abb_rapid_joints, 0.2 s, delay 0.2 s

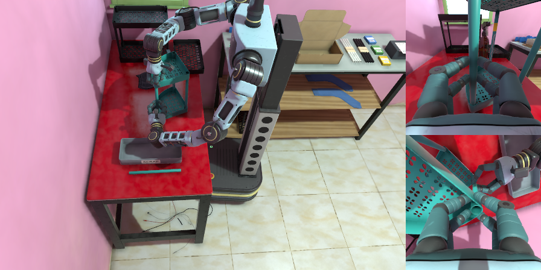R joints 76 0 -74 76 72 -101 -1, 462 68 278, 1 0 -100, 30 95 0, 0, tips 17 -8 129, 19 8 131, -19 8 130, -19 -12 130. L joints 21 27 -39 58 138 -71 -28, 465 77 131, 11 -99 1, -99 -11 -1, 8, tips 19 12 130, 19 -12 131, -19 -12 130, -19 12 130. Torso joints 760. Base. Camera 269 1124 1266, -3 -61 -79, -100 -3 6
T_ROB_R: MoveAbsJ [76.1,0.3,-74.5,75.8,71.8,-100.7,-0.7], vmax, fine, tool0;
T_ROB_R: g_MoveTo 0.0;
T_ROB_R: Set_thumb [17.0,-7.9,129.4];
T_ROB_R: Set_index [18.6,8.0,130.6];
T_ROB_R: Set_middle [-18.6,7.9,130.2];
T_ROB_R: Set_ring [-18.6,-11.8,129.6];
T_ROB_L: MoveAbsJ [20.8,27.5,-39.1,58.3,138.4,-71.4,-28.3], vmax, fine, tool0;
T_ROB_L: g_MoveTo 7.7;
T_ROB_L: Set_thumb [19.2,11.8,130.0];
T_ROB_L: Set_index [18.6,-12.1,130.7];
T_ROB_L: Set_middle [-18.6,-12.2,130.4];
T_ROB_L: Set_ring [-18.6,11.7,130.4];
Set_torso [759.9];
Set_base [0.0,0.0,0.0];

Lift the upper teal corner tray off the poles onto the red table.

T_ROB_R: MoveAbsJ [77.1,0.1,-73.6,76.0,72.5,-101.8,-0.5], vmax, fine, tool0;
T_ROB_R: Set_thumb [18.5,18.7,111.5];
T_ROB_R: Set_index [18.6,-32.8,95.4];
T_ROB_R: Set_middle [-18.6,-32.2,95.2];
T_ROB_R: Set_ring [-18.6,27.5,98.6];
T_ROB_L: MoveAbsJ [20.8,27.0,-39.4,56.4,138.1,-71.9,-28.8], vmax, fine, tool0;
T_ROB_L: g_MoveTo 0.0;
T_ROB_L: Set_thumb [18.6,-17.3,110.8];
T_ROB_L: Set_index [18.6,30.9,95.2];
T_ROB_L: Set_middle [-18.6,29.9,96.1];
T_ROB_L: Set_ring [-18.6,-29.3,97.1];
Set_base [-0.1,0.1,0.0];
